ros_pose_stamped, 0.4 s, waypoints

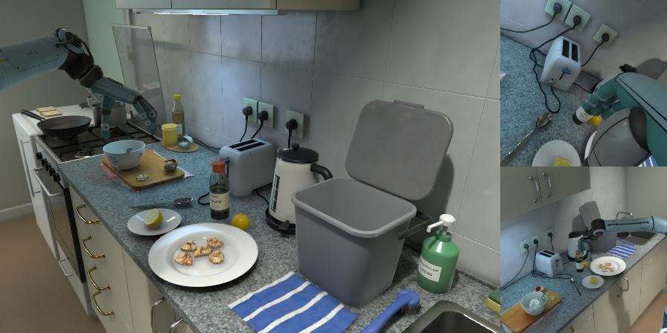R 420 661 284, 3 4 -100, 94 35 4, 104, tips 18 -5 149, 25 117 150, 5 117 149, -15 118 145, -32 116 126. Camera 751 -386 599, 1 93 -38, 100 -1 0
pose: {position: {x: 0.4196, y: 0.6609, z: 0.2845}, orientation: {x: 0.569, y: 0.822, z: 0.026, w: 0.000}}
gripper: {position: 0.1041}
thumb: {thumb_x: 0.0178, thumb_y: -0.0046, thumb_z: 0.1485}
index: {index_x: 0.0250, index_y: 0.1172, index_z: 0.1496}
middle: {middle_x: 0.0048, middle_y: 0.1173, middle_z: 0.1491}
ring: {ring_x: -0.0148, ring_y: 0.1183, ring_z: 0.1447}
little: {little_x: -0.0322, little_y: 0.1157, little_z: 0.1261}

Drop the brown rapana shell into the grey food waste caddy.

pose: {position: {x: 0.4384, y: 0.8238, z: 0.1973}, orientation: {x: 0.381, y: 0.922, z: 0.069, w: -0.003}}
gripper: {position: 0.1054}
thumb: {thumb_x: 0.0180, thumb_y: -0.0056, thumb_z: 0.1484}
index: {index_x: 0.0249, index_y: 0.1177, index_z: 0.1494}
middle: {middle_x: 0.0048, middle_y: 0.1169, middle_z: 0.1491}
ring: {ring_x: -0.0149, ring_y: 0.1183, ring_z: 0.1447}
little: {little_x: -0.0333, little_y: 0.1184, little_z: 0.1256}
